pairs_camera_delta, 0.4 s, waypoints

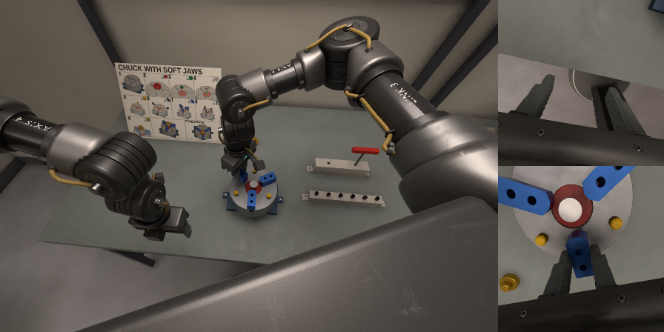R -29 22 673, 0 56 83, -58 67 -46, 26. L -199 172 537, 0 56 83, 100 8 -5, 69. Base. Head -17 56. Camera 1513, 0 -57 -82

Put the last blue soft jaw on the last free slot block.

R: position x=+1 y=+11 z=+13 rotation rx=+0.0 ry=+0.0 rz=-0.1 grip=-26 | L: position x=+0 y=+0 z=+0 | base forward=+0 left=+0 turn_left=+0.0
